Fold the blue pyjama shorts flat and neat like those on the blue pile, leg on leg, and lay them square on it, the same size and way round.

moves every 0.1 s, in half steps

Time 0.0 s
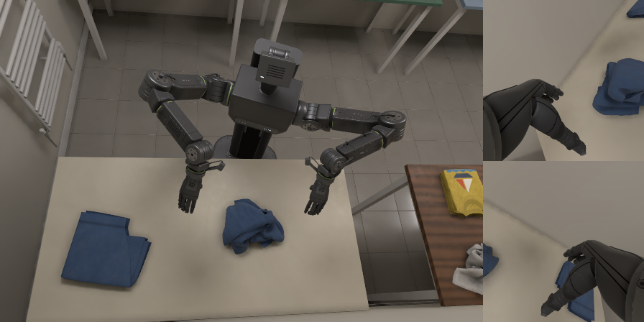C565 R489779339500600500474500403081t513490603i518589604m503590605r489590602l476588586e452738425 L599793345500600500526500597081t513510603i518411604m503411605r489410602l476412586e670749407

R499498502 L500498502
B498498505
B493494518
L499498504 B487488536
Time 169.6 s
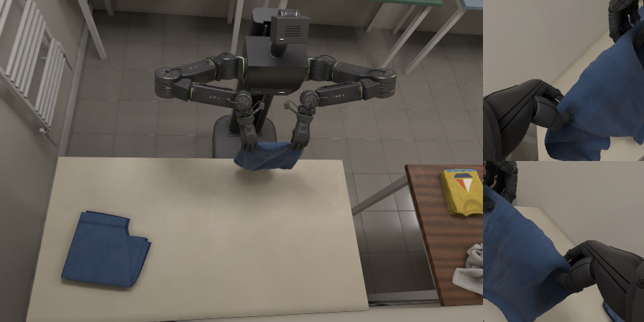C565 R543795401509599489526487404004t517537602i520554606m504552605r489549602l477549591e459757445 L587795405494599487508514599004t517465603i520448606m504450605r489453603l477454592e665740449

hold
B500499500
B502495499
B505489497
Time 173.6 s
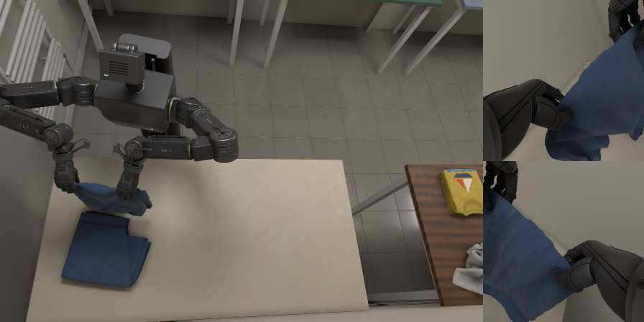C565 R383794352506599487505487401004t517536602i520554606m504552605r489549602l477549591e310757414 L427795347491599488529514595004t517465603i520448606m504450605r489453603l477454592e512740374

hold
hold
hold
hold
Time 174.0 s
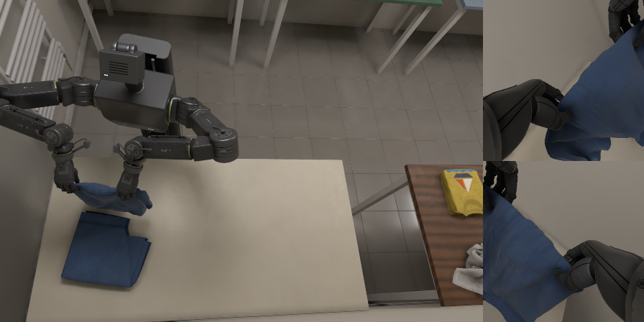C565 R383794352506599487505487401004t517536602i520554606m504552605r489549602l477549591e310757414 L427795347491599488529514595004t517465603i520448606m504450605r489453603l477454592e512740374

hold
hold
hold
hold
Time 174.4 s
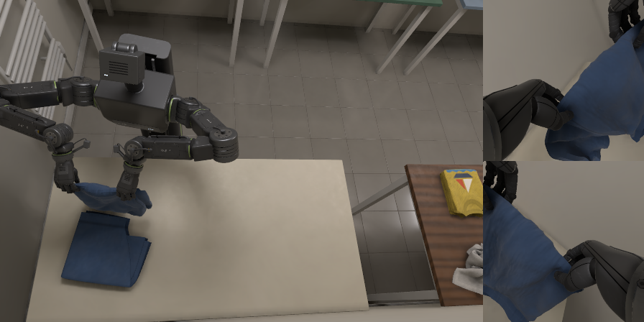C565 R383794352506599487505487401004t517536602i520554606m504552605r489549602l477549591e310757414 L427795347491599488529514595004t517465603i520448606m504450605r489453603l477454592e512740374

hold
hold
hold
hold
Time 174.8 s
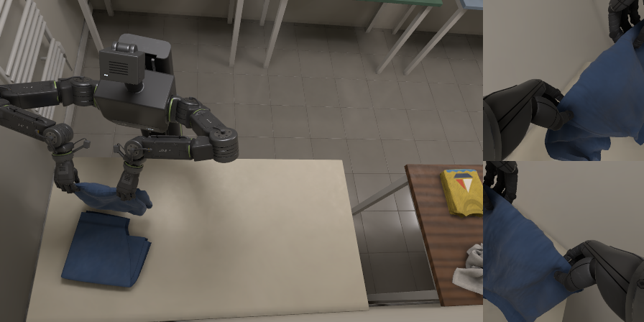C565 R383794352506599487505487401004t517536602i520554606m504552605r489549602l477549591e310757414 L427795347491599488529514595004t517465603i520448606m504450605r489453603l477454592e512740374

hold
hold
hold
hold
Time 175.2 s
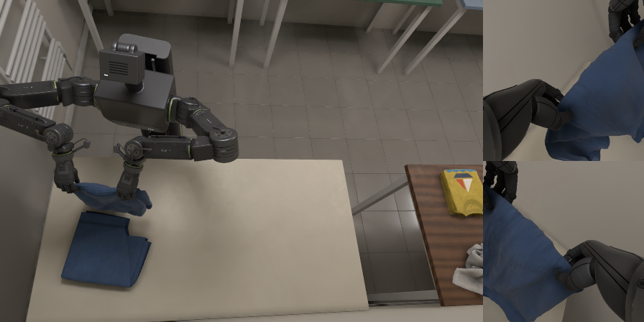C565 R383794352506599487505487401004t517536602i520554606m504552605r489549602l477549591e310757414 L427795347491599488529514595004t517465603i520448606m504450605r489453603l477454592e512740374

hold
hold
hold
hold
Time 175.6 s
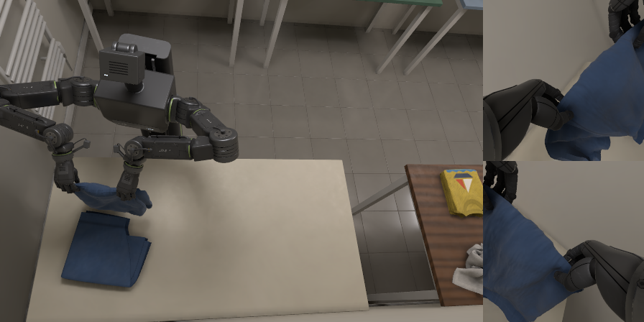C565 R383794352506599487505487401004t517536602i520554606m504552605r489549602l477549591e310757414 L427795347491599488529514595004t517465603i521448606m504450605r489453603l477454592e512740374

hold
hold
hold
R500508500 L500508500
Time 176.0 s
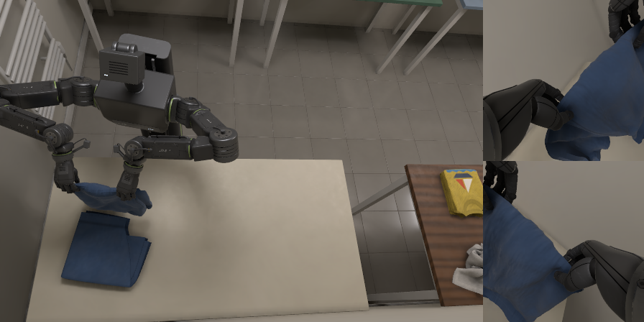C565 R383794352506599487505487401004t517536602i520554606m504552605r489549602l477549591e310757414 L427795347491599488529514595004t517465603i521448606m504450605r489453603l477454592e512740374

R499518496502500500500 L499518496502500500500
R496528493 L496528493
R495532489 L495532489504500499500
R495536487502500501500 L495536487
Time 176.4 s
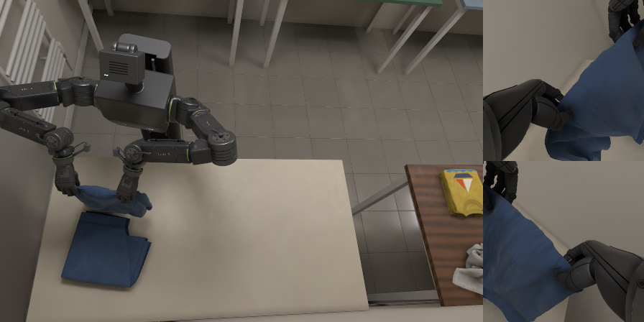C565 R382799351506599488505488401004t517536602i520554606m504552605r489549602l477549591e310759413 L426799345492599490529512595004t517465603i521448606m504450605r489453603l477454592e511741372

R495538487504500501500 L494538485504500501500
R496540484 L496540483
R496542483504502499500 L495542481504500499500
R495544479504502499500 L495544479504500499500e485520481
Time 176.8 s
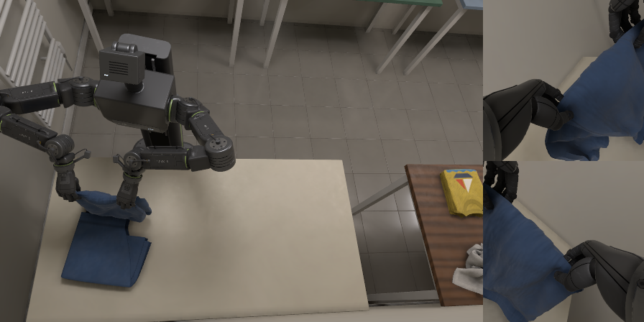C565 R382806348506599491505490401004t517536602i520554606m504552605r489549602l477549591e310762411 L425806342492599492529510595004t517465603i520448606m504450605r489453603l477454592e510745369

R494546477506500501500 L494546477506500499500
R495548470506500501500 L495548472508500498500
R496550468508500500500 L494550468508500498500
R497550464508500500500e514512472 L495550464508500498500
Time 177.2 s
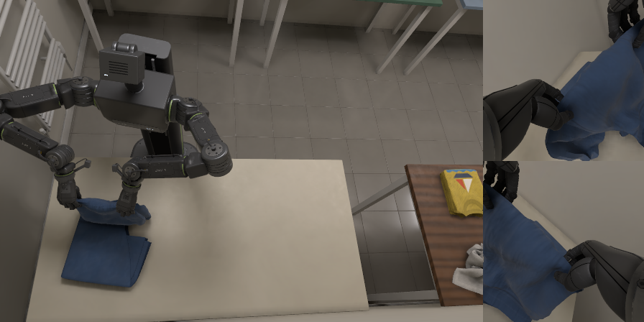C565 R381813344506600494505494400004t517536602i520554606m504552605r489549603l477549591e311765407 L424813338493600496529506595004t517465603i520448606m504450605r489453603l477454592e507749365

R497548462511500502500 L497550462508500498500
R496548458509500502500 L496548458508500498500
R495546456508500500500 L495546456510500498500
R494544452508500500500 L494544452508500498500
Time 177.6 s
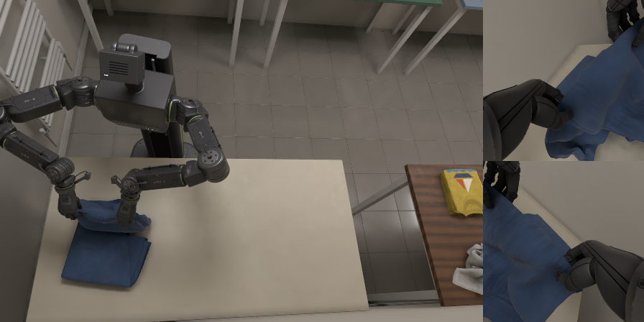C565 R380822337505600500505500400004t517536602i520554606m504552605r489549603l477549591e314767402 L423822331495600501530500596004t517465603i520448606m504450605r489453603l477454592e505754362

R494542450508500500500t500525486 L494542448508500498500e477524483
R493540446506500501500 L495540446506500499500
R493538444506500501500 L495538446508500498500
R493536444506502501500 L495536444506500499500
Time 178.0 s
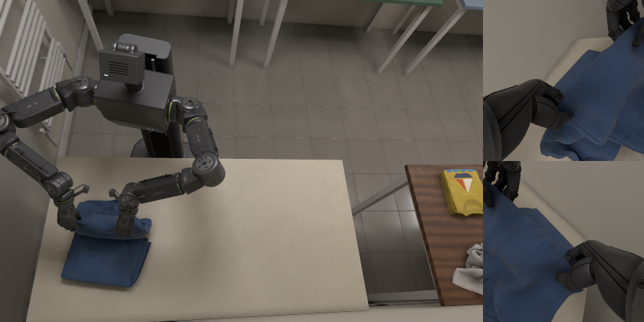C565 R379830327505600506505505400004t517536602i520554606m504552605r489549603l477549591e317770397 L422830321496600507530495595004t517465603i520448606m504450605r489453603l477454592e501759359

R492534442506502501500 L492534442506500499500
R494532442506500501500 L492534442506500499500
R494532442506500501500e538514460 L492532442506500499500
R495530444e538512462 L493530444506500499500
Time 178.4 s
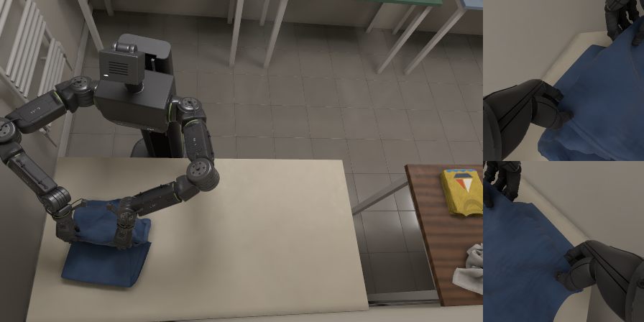C565 R377835317505599510505510401004t517536602i520554606m504552605r489549603l477549591e322773391 L421835311497599511530490595004t517465603i520448606m504450605r489453603l477454592e496764356

R493528446504500501500 L493528446504500499500
R494526450504500501500 L494526448503500497500e462528489
R494524450504500501500 L494524450504500499500e462528489
R494522452 L494522452504500499500e460528489
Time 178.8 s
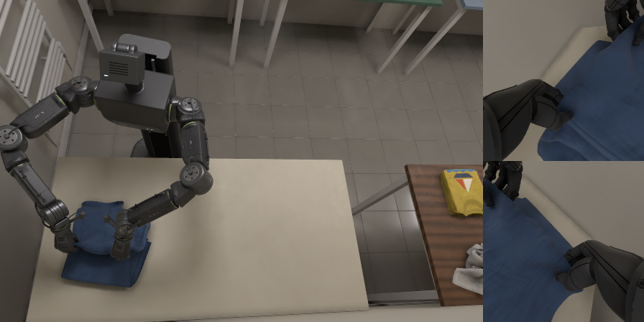C565 R376840308505599513505513401004t517536602i520554606m504552605r489549603l477549591e328775385 L420840302499599514530487595004t517465603i520448606m504450605r489453603l477454592e491768354

R495520454502500500500 L495520454504500499500
R493518456504500499500 L495518456
R494516458 L494518460502500500500
R495514462502500501500 L495516462502500500500
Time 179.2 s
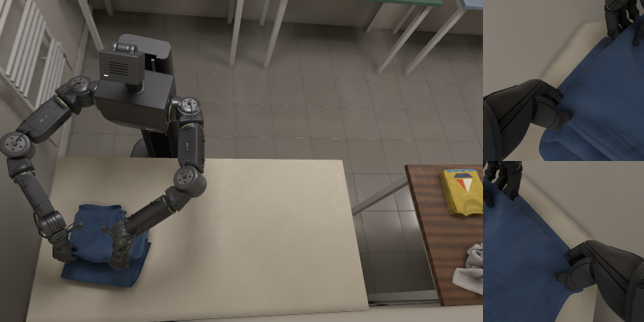C565 R375843300505599516505516401004t517536602i520554606m504552605r489549603l477549591e334779381 L419844295499599516530485594004t517465603i520448606m504450605r489453603l477454592e485773353

R497514464502502501500 L495514464502500500500
R498512467 L496512466502500500500
R497510472 L497510472
R498506482500500500500 L500506482
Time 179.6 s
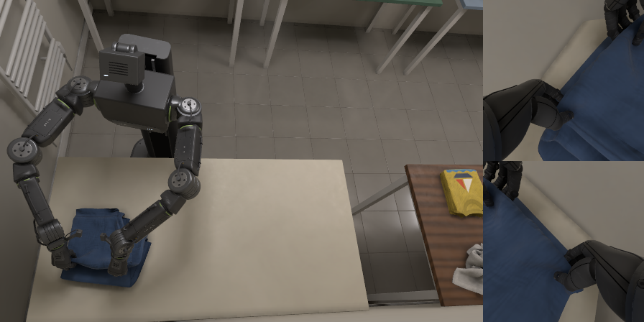C565 R375846295504598517505517402004t517536602i520554606m504552605r489550603l477549591e340782378 L418846289500598518530483594004t517465603i521448606m504450605r489453603l477454592e480778353

hold
hold
hold
hold
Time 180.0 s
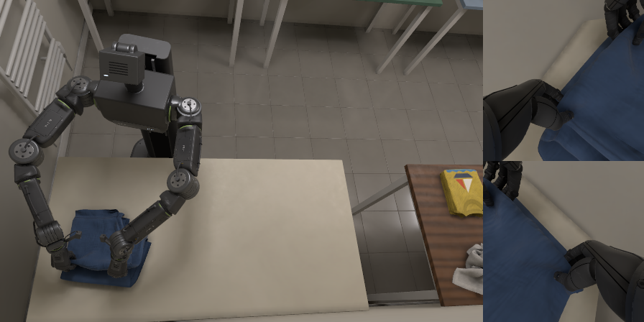C565 R375846294505598517505517402004t517536602i520554606m504552605r489550603l477549591e341783377 L418846289500598517530483594004t517465603i521448606m504450605r489453603l477454592e479779353

hold
hold
hold
hold
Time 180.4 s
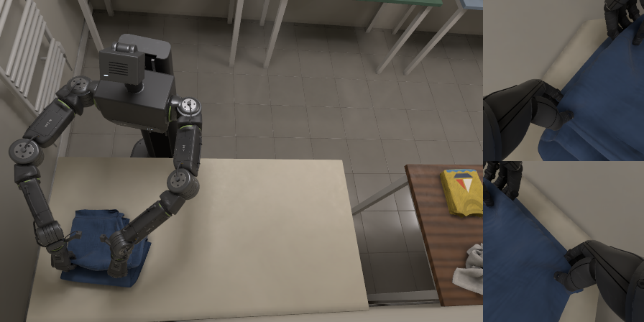C565 R375846294505598517505517402004t517536602i520554606m504552605r489550603l477549591e341783377 L418846288500598517530483594004t517465603i521448606m504450605r489453603l477454592e479779353

hold
hold
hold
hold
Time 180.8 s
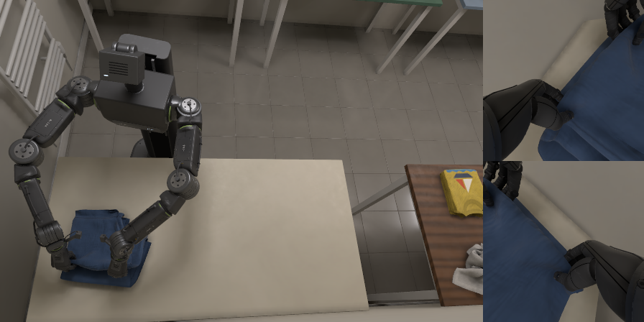C565 R375846294505598517505517402004t517536602i520554606m504552605r489550603l477549591e341783377 L418846288500598517530483594004t517465603i521448606m504450605r489453603l477454592e479779353

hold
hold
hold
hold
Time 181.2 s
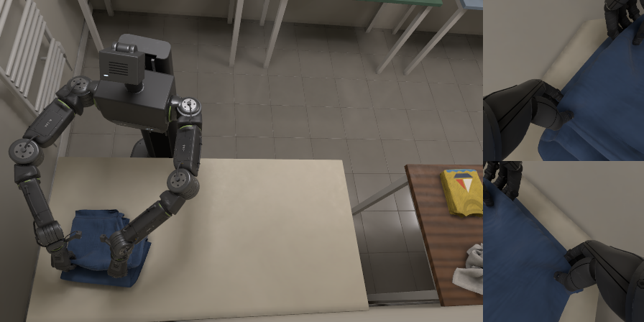C565 R375846294505598517505517402004t517536602i520554606m504552605r489550603l477549591e341783377 L418846288500598517530483594004t517465603i521448606m504450605r489453603l477454592e479779353

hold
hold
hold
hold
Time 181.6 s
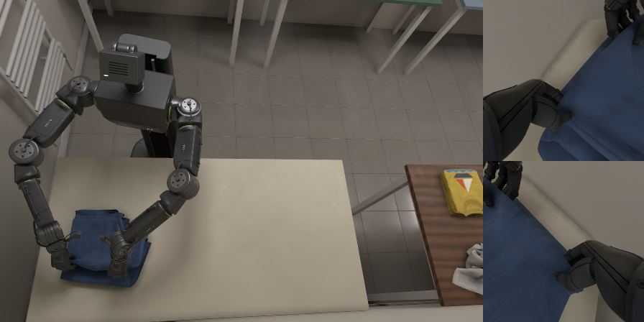C565 R375846294505598517505517402004t517536602i520554606m504552605r489550603l477549591e341783377 L418846288500598517530483594004t517465603i521448606m504450605r489453603l477454592e479779353

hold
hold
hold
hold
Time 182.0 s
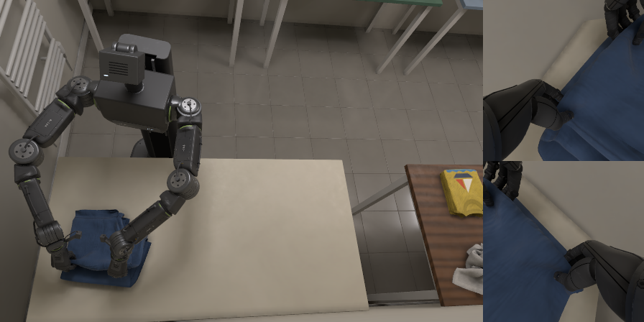C565 R375846294505598517505517402004t517536602i520554606m504552605r489550603l477549591e341783377 L418846288500598517530483594004t517465603i521448606m504450605r489453603l477454592e479779353

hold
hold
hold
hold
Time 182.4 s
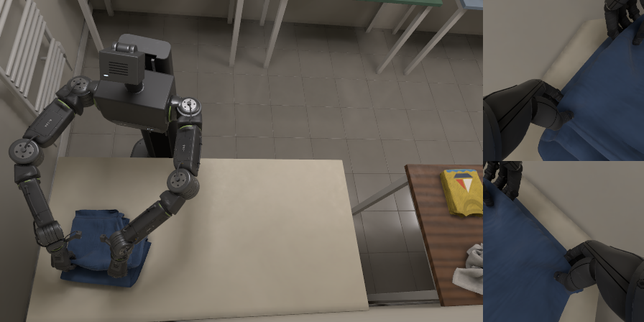C565 R375846294505598517505517402004t517536602i520554606m504552605r489550603l477549591e341783377 L418846288500598517530483594004t517465603i521448606m504450605r489453603l477454592e479779353

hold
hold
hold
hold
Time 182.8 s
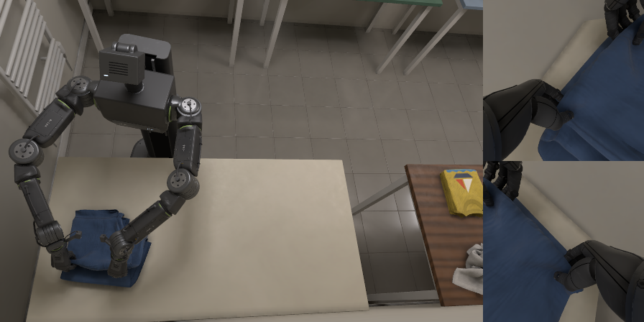C565 R375846294505598517505517402004t517536602i520554606m504552605r489550603l477549591e341783377 L418846288500598517530483594004t517465603i521448606m504450605r489453603l477454592e479779353

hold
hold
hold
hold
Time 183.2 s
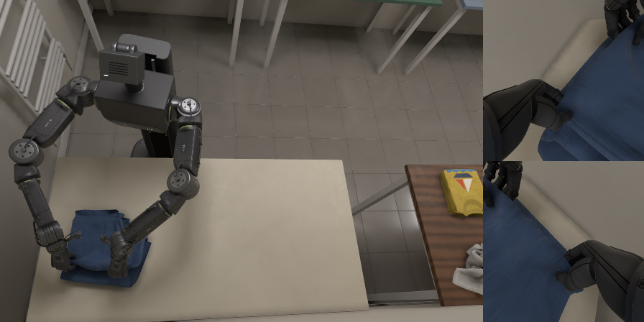C565 R375846294505598517505517402004t517536602i520554606m504552605r489550603l477549591e341783377 L418846288500598517530483594004t517465603i521448606m504450605r489453603l477454592e479779353

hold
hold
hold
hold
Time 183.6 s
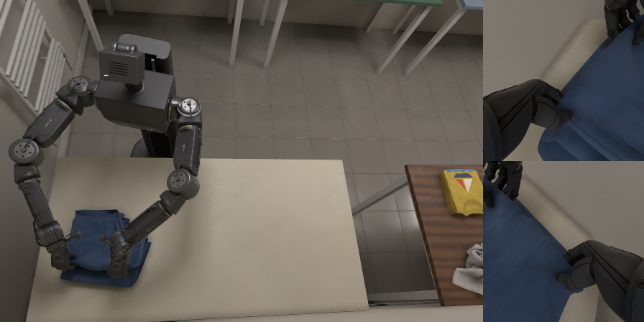C565 R375846294505598517505517402004t517536602i520554606m504552605r489550603l477549591e341783377 L418846288500598517530483594004t517465603i521448606m504450605r489453603l477454592e479779353

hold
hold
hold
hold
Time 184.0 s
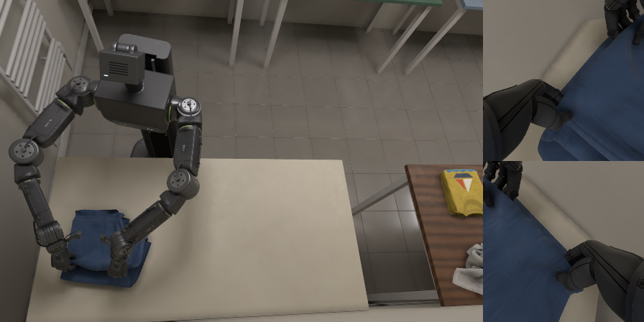C565 R375846294505598517505517402004t517536602i520554606m504552605r489550603l477549591e341783377 L418846288500598517530483594004t517465603i521448606m504450605r489453603l477454592e479779353

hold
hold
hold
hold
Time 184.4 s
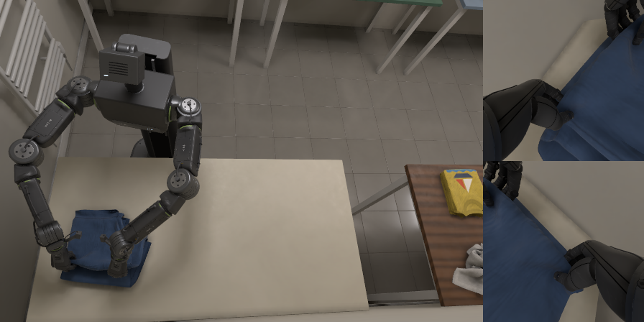C565 R375846294505598517505517402004t517536602i520554606m504552605r489550603l477549591e341783377 L418846288500598517530483594004t517465603i521448606m504450605r489453603l477454592e479779353

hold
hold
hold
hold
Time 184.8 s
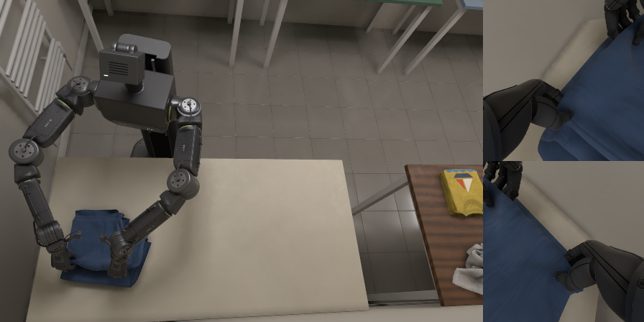C565 R375846294505598517505517402004t517536602i520554606m504552605r489550603l477549591e341783377 L418846288500598517530483594004t517465603i521448606m504450605r489453603l477454592e479779353

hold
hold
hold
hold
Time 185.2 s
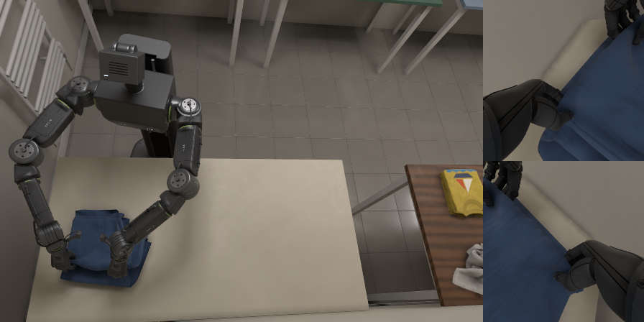C565 R375846294505598517505517402004t517536602i520554606m504552605r489550603l477549591e341783377 L418846288500598517530483594004t517465603i521448606m504450605r489453603l477454592e479779353

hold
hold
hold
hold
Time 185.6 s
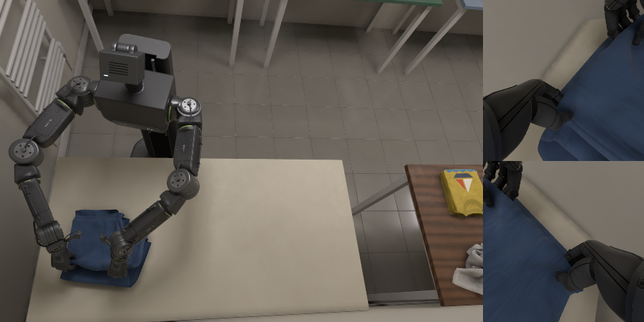C565 R375846294505598517505517402004t517536602i520554606m504552605r489550603l477549591e341783377 L418846288500598517530483594004t517465603i521448606m504450605r489453603l477454592e479779353

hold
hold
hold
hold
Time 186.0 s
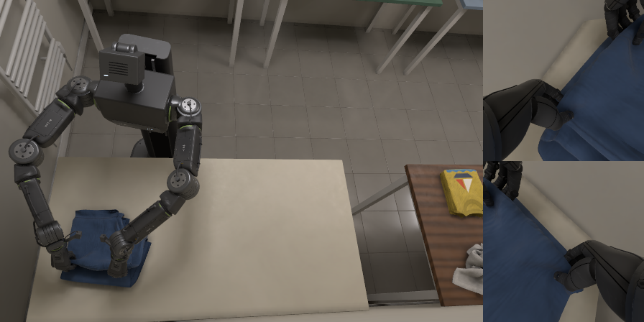C565 R375846294505598517505517402004t517536602i520554606m504552605r489550603l477549591e341783377 L418846288500598517530483594004t517465603i521448606m504450605r489453603l477454592e479779353

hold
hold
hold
R500500500 L500500500
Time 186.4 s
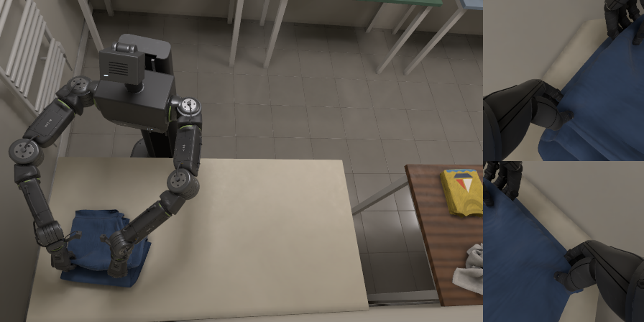C565 R375846294505598517505517402004t517536602i520554606m504552605r489550603l477549591e341783377 L418846288500598517530483594004t517465603i521448606m504450605r489453603l477454592e479779353

R501504494502500501500 L499504496502500500500
R499508488504500501500 L499508488503500497500
R499514480506500501500 L499514480505500497500
R498518476506500501500 L498516476505500497500
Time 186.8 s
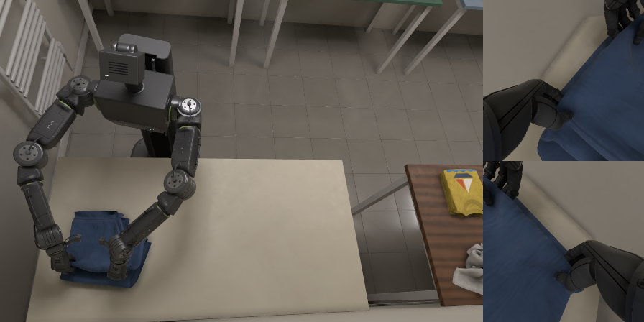C565 R374847292504598520505520402004t517536602i520554606m504552605r489550603l477549591e344784376 L418847286501598520529481594004t517465603i521448606m504450605r489453603l477454592e476781353

R498518476 L498518476506500499500
R499516480504500501500 L499516480
L499512488502500500500r500503499
hold
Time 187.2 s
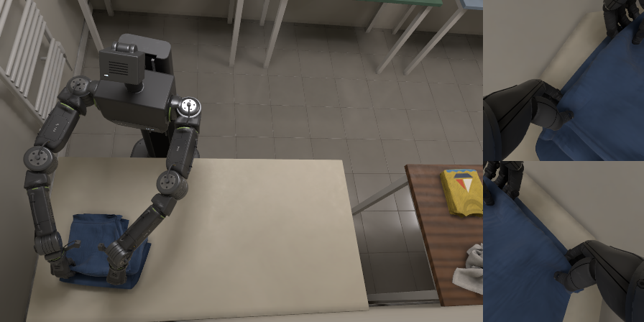C565 R374850288504597522505522403004t517536602i520554606m504552605r489550603l477549591e351788373 L417850283501597522529478593004t517465603i521447606m504450605r489453603l477454592e469786353

L502502500
hold
hold
hold
